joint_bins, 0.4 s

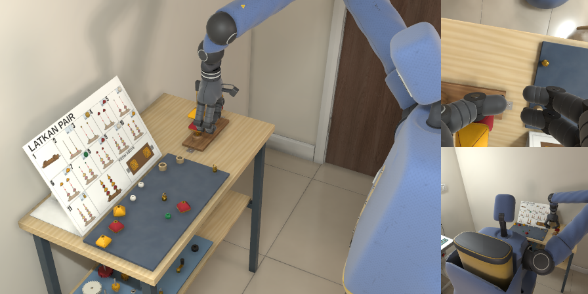R joints 130 31 -124 112 -67 26 71, 708 -160 891, 0 0 -100, -9 100 0, 18, tips 0 -21 159, 15 19 161, -15 19 161. Torso joints 465. Base. Camera -3 1176 1945, 36 -71 -60, -89 -46 1

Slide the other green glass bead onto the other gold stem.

115 102 140 124 136 123 145 30 128 128 128 128 128 128 128 128 128 128 128 128 128
